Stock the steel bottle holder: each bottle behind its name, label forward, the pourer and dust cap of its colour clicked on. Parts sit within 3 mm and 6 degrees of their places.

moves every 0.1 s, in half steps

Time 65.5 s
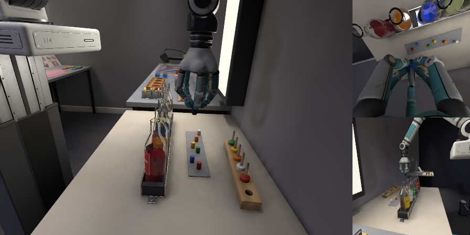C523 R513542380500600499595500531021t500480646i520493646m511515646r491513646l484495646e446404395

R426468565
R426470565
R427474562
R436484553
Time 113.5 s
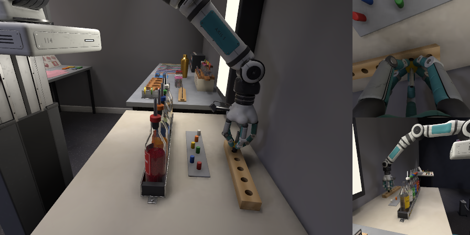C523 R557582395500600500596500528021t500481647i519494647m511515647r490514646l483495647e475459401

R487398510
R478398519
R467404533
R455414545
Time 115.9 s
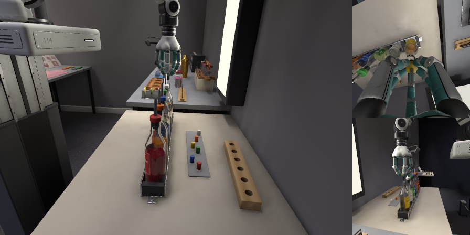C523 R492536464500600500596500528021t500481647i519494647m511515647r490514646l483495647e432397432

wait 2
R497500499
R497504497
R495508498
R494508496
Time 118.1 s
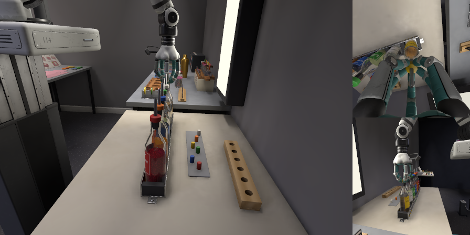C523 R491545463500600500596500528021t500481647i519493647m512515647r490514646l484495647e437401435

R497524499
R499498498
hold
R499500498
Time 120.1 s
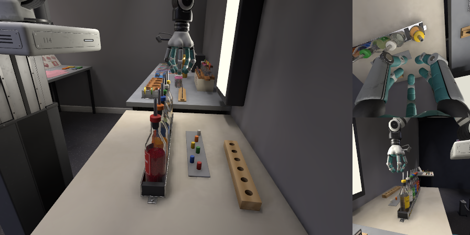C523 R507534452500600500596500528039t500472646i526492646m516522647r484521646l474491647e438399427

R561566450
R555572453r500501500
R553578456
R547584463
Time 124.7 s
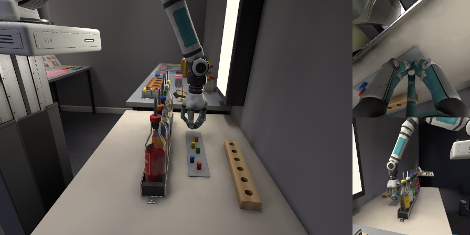C523 R521585436500600500600500501010t500487646i512496645m507511646r493511646l488496646e468436425

R497398499t500511494r506487492
R497396499
R495396498
R489396501
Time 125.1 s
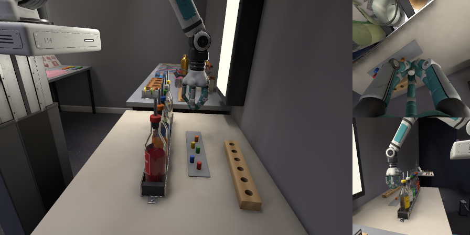C523 R521563436500600500600500501010t500487646i512496645m507511646r493511646l488496646e459419423

R483398501
R473400504i489503494m494487492
R461404507
R446414512
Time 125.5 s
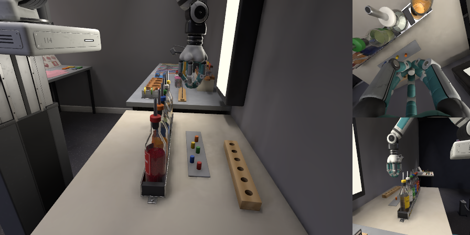C523 R516541437500600500600500501010t500487646i512496645m508511646r493511646l488496646e446404421

R432426516
R421442519
R415456517
R423472515
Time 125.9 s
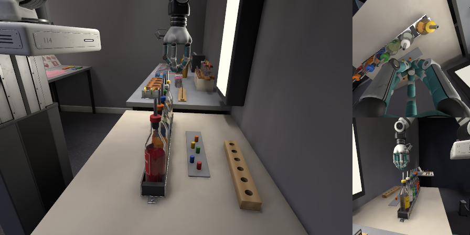C523 R499527441500600500600500501010t500487646i512496645m508511646r493511646l488496646e429392421

R440486512
R464498508
R486504502
Rt500512493r505487492
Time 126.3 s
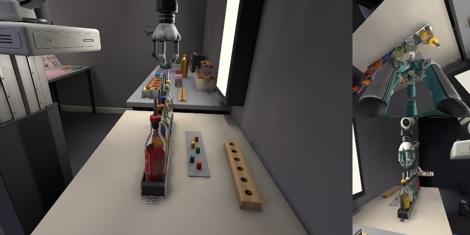C523 R490526443500600500600500500010t500487646i512496645m508511646r493511646l488496646e424389421

hold
hold
R497498497
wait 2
R497502499
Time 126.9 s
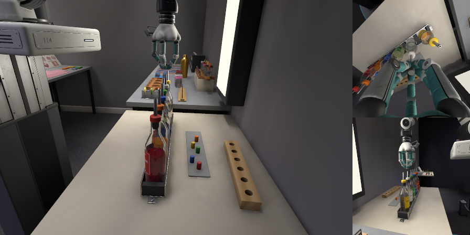C523 R490526443500600500600500501010t500487646i512496645m508511646r492510646l488496646e424390421

R497506499
R497508497
R497508497
R497510497
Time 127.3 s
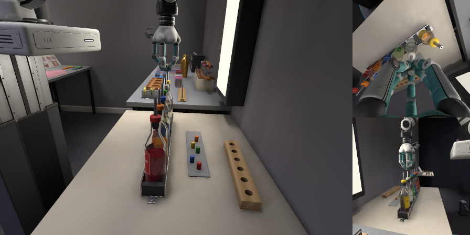C523 R490528443500600500600500501010t500487646i512496645m508511646r492510646l488496646e425390421

R497510497
R497510499
R497508499
R497508499
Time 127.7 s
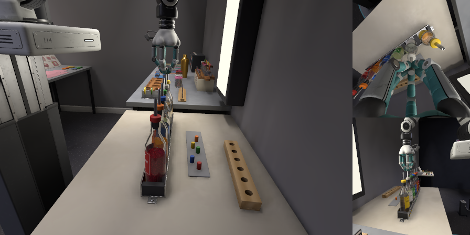C523 R490531443500600500600500501010t500487646i512496645m508511646r492510646l488496646e427391422

R497510497
R497510497
R497510499
R497508499
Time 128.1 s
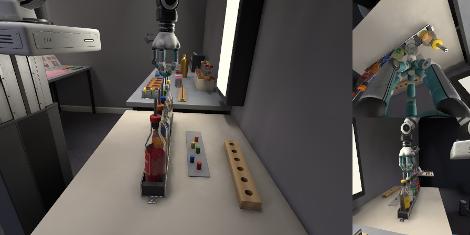C523 R490534443500600500600500501010t500487646i512496645m508511646r492510646l488496646e429392422

R499508498
R499508498
R497510499
R497510499
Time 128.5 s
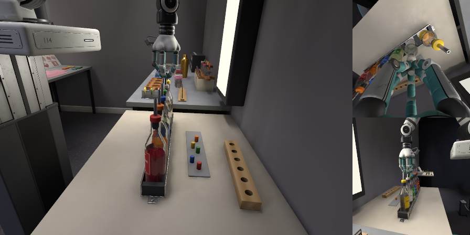C523 R490536443500600500600500501010t500487646i512496645m508511646r492510646l488496646e430393423

R497512497
R497518497t500513493i490503495m494488493
R497522497
R499498498500500500500t500510494i487504492m492489492r508489492l513505492
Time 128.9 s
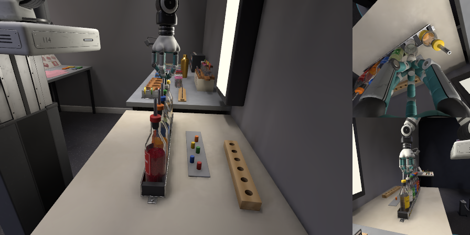C523 R490536443500600500600500501010t500487646i512496645m508511646r493510645l489496645e431393423

hold
hold
hold
hold
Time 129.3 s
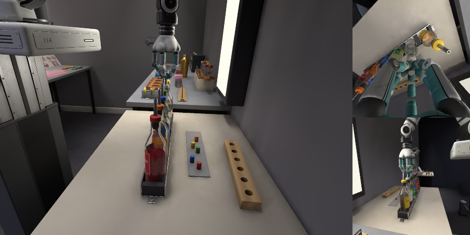C523 R491536443500600500600500501010t500487646i512496645m507511646r493511645l489496646e430393423

hold
R497498497t500508496i491503495m494491494r506490494l510504494
R497496497t500503498i497501498m498497498r502497498l504501498
R497494499t500499500i501500500m500501500r500501500l499500500
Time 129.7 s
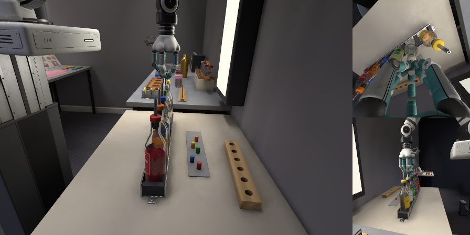C523 R490536443500600500600500501011t500487646i513496646m507511646r493511646l488496646e430393423

R497490499
R497482499t500499500m500500499r500500499
R500474496i500500499m501500499r499500499l499500499
R520466482500496500500t500497499i502499499m502502499r498502499l497499499
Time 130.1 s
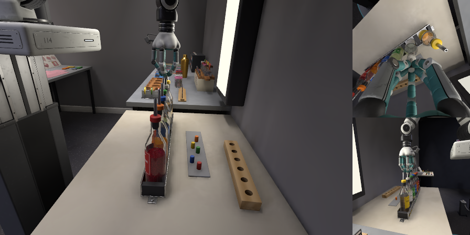C523 R491533443500600500600500501014t500485647i515495646m508513646r492512646l486495646e428392422

R543464469500492500500t500493499i507498499m505506500r495506500l493498499
R561496456500490500500t500490500i511497501m506508501r493508501l490497501
R572534450500490500500i509497501
R574556451500488500500l494498501
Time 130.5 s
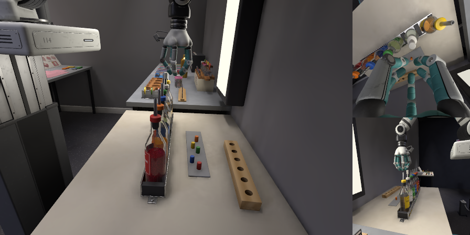C523 R504532434500600500600500508031t500476646i523493646m513519646r486519646l478493646e435396419

R570564455499488498500i502499501m502502501r499502501
R560574459499490498500
R550582464499490498500
R541588470499490498500
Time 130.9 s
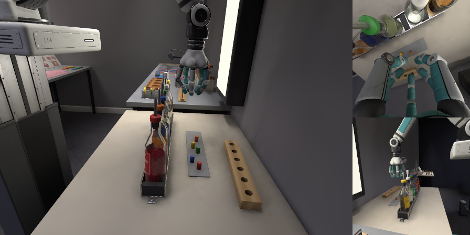C523 R518549425499600500599501516035t500474646i525492647m515521647r485521647l475492646e452409417

R531594477501490497500
R523600483501490497500
R514600487499490498500
R506594493499490498500
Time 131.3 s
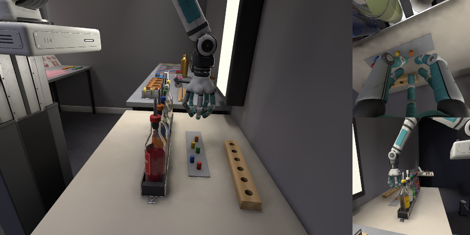C523 R524571421499600500597501524036t500474646i525492647m515521647r485521647l475492646e464426416

R501580497499490498500
R497552499
R497526499
R497508499
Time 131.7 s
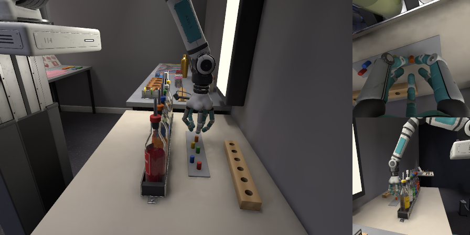C523 R524584421500600500596500528036t500474646i525492647m515521647r485521647l475492646e469436416

R497500499502500499500
hold
hold
R499512498t500501500i498501500m499498500r501498500l501501500
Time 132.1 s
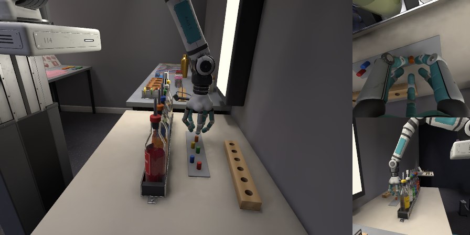C523 R524584421500600500596500528036t500474646i525492647m515521647r485521647l475492646e469436416

R500528500t500505500i495502500m497495500r503495500l504502500
R500542500t500508500i492503500m495492500r505493500l507503500
R500548500t500510501i490503500m493491500r506491500l510503501
R497536499t500510500i489503499m496495499r504495499l511503500
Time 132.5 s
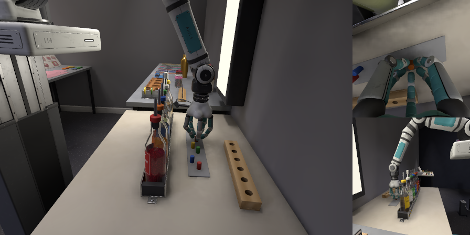C523 R525593422500600500596500528021t500482647i518494647m511515647r489515647l481494647e472444416

R499518498499500498500t500505500i494502499m496495499r504495499l505501500
Rt500504499i495502499m497496499r503496499l505502499
R497500499t500503498i497501498m497495497r503496497l504502497
Rt500507496i491503495m494491494r506491494l510504494
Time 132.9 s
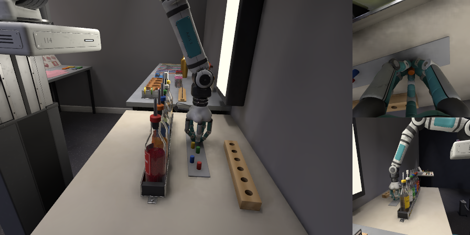C523 R525596422500600500596500528012t500486647i513496647m508512647r492512647l487495647e472446416

Rt500511493i486505491m491487490r509487490l515505490
Rl514505491
hold
R497496499l513505492
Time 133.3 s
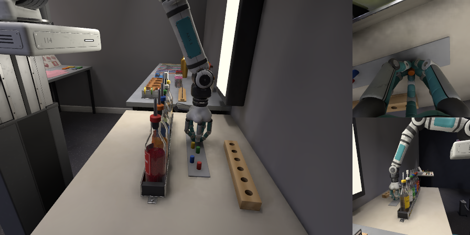C523 R525596422500600500596500528010t500487646i512496646m508511646r492511646l488496646e472446416

R497488499
R499474498
R499446498
R497418497
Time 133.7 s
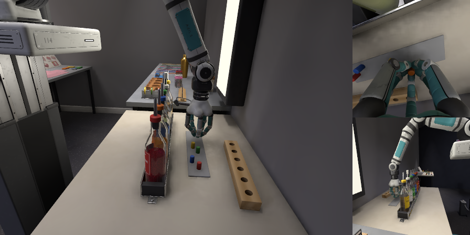C523 R525588422501600500596499528010t500487646i512496646m508511646r492511646l488496646e471441416

R494400496
R492394493
R487394486
R481398478
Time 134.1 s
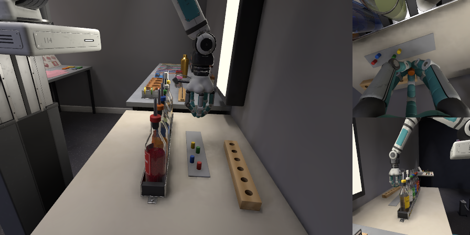C523 R523565419501600500596499528010t500487646i512496646m508511646r492511646l488496646e462423415

R472402469
R465408461
R456416452
R452424443
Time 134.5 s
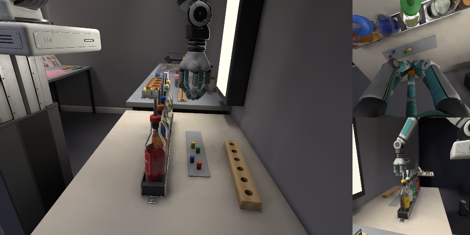C523 R515545410501600500596499528010t500487646i512496646m508511646r492511646l488496646e450406410

R445434437
R441442434
R440444431
R439444429r507487491
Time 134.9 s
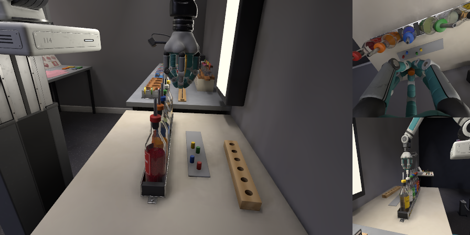C523 R502532395501600500596499528010t500487646i512496646m508511646r492511646l488496646e435395403

R437448430
R440456431
R448478440
R459498455
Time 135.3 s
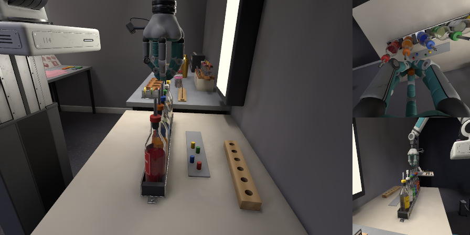C523 R490525381501600500596499528010t500487646i512496646m508511646r492511646l488496646e423388399

R477508473r507488492l512506492
R491508491
R497506499
hold
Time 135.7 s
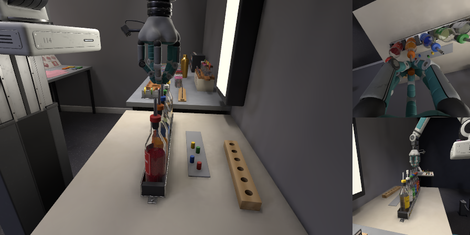C523 R489527379500600500596500528010t500487646i512496646m508511646r492511646l488496646e422389398

hold
hold
R497500499
R497504499
R496508500
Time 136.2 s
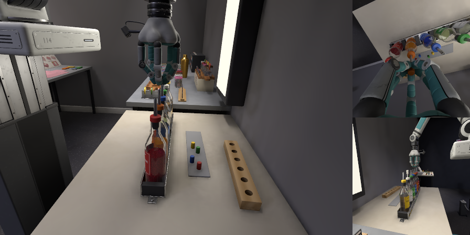C523 R489527379500600500596500528010t500487646i512496646m508511646r492511646l488496646e423389398

R496510500
R496510500
R497510499
R497510499
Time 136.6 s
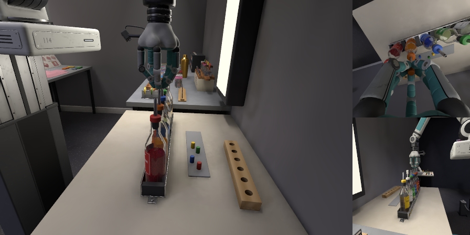C523 R489530379500600500596500528010t500487646i512496646m508511646r492511646l488496646e425390397

R497508499
R497508497
R497510497
R497510499
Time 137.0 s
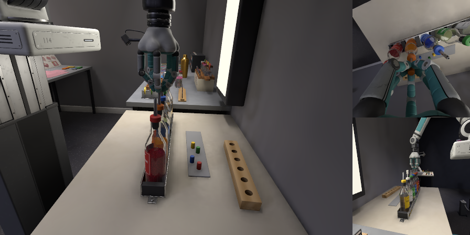C523 R488533379500600500596500528010t500487646i512496646m508511646r492511646l488496646e426391397

R497510499
R497510499
R497510499
R497508499
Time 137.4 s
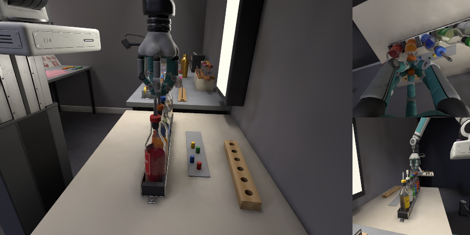C523 R488535379500600500596500528010t500487646i512496646m508511646r492511646l488496646e428392396

R497508499
R497510499
R497514499
R497518499i488504493r507487492l512505494
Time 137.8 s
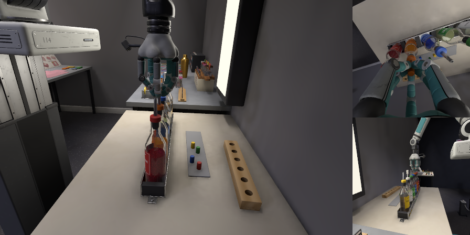C523 R488536379501600500596499528010t500487646i511496645m507511646r492511645l488496645e429392396

R497522499i487504492r509488492l514505492
R499498498
hold
R499502498
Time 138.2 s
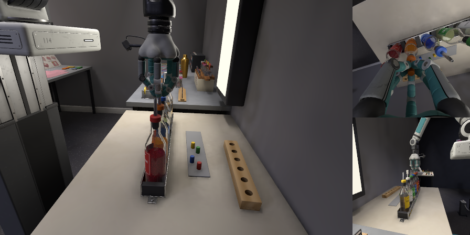C523 R489536379500600500596500528010t500487646i511496645m508511646r493511646l488496646e429392396

hold
hold
hold
R497498499t500507497i492503495m494492495r505492495l509503495
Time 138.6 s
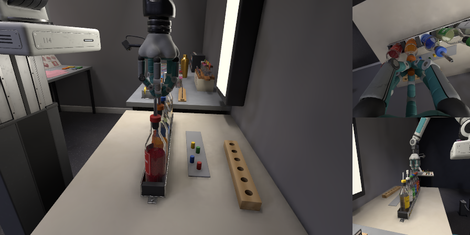C523 R489536379500600500596500528010t500487646i511496645m508511646r492511646l488496646e429392396

R497496499t500502499i498501499m499498499r501498499l502501499
R497494499t500499500i501500500m500501500r500501500l499500500
R497490499r500501500
R497484499t500499499m500500499r500500499l499500499
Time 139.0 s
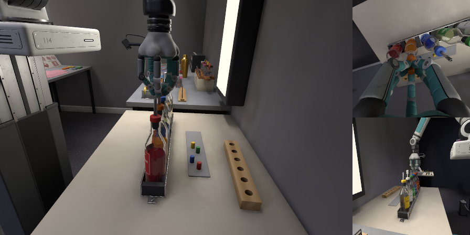C523 R489535379500600500596500528014t500485646i513495646m508512646r492513646l486495646e428392396

R501476497500498500500i500500499m501500499r499500499
R521462497500490500500t500497499i503499499m502503499r497503499l497499499
R546454494500482500500t500492500i508497499m505506500r495507500l492498500
R569486493500478500500t500490501i511497501m506508501r494508501l490497501
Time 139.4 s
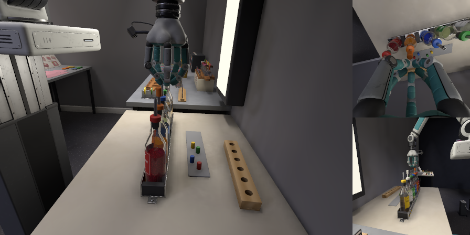C523 R496527379500600500593500537023t500480646i518494645m511516645r489516645l482494645e426391397

R586528491500476500500
R586556491500474500500m503504501
R575570492500476500500
R559580495499476498500
